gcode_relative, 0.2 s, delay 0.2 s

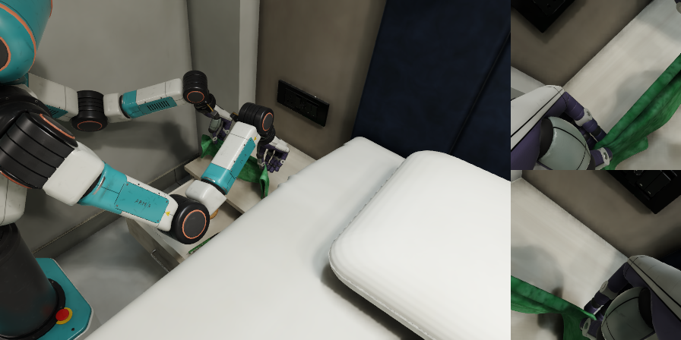R 707 -223 233, -21 2 -98, 97 -10 -21, 0, tips 16 36 122, 21 53 120, 4 49 124, -12 48 120, -28 50 106. L 687 -32 233, -21 1 -98, -98 7 21, 3, tips 16 -36 123, 22 -54 120, 5 -55 123, -12 -48 120, -28 -50 106. Camera 28 -778 1035, 55 48 -69, 69 -73 4

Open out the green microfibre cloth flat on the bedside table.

T1 G91 G1 X18.2 Y0.3 Z-18.4 A-0.3 B-0.9 C1.4 S0.0
T2 G91 G1 X17.9 Y-0.2 Z-17.9 A-0.4 B-1.4 C1.0 S0.0
